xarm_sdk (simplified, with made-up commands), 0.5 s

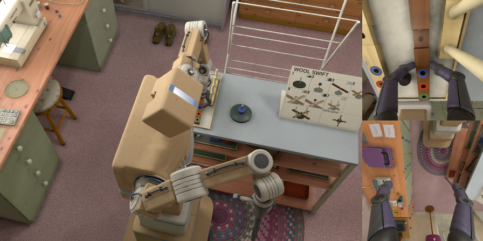R 390 -242 554, 3 0 -100, 0 100 0, 126, tips 0 -74 146, 0 74 147. L 69 510 24, 0 0 -100, 100 3 0, 28, tips 0 22 146, 0 -22 147. Base. Camera 246 -703 1793, -12 52 -84, 97 23 0
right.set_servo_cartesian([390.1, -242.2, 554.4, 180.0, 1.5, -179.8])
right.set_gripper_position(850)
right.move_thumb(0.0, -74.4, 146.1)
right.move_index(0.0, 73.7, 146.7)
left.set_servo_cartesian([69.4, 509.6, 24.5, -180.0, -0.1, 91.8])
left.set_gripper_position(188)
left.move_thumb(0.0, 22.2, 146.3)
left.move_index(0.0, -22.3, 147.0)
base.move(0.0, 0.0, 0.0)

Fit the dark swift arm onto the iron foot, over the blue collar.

right.set_servo_cartesian([390.0, -242.3, 554.5, 179.9, 1.5, -179.8])
right.move_index(0.0, 73.6, 146.8)
left.set_servo_cartesian([69.7, 509.7, 53.5, -180.0, -0.1, 91.9])
left.set_gripper_position(55)
left.move_thumb(0.0, -8.5, 131.3)
left.move_index(0.0, 20.5, 122.9)
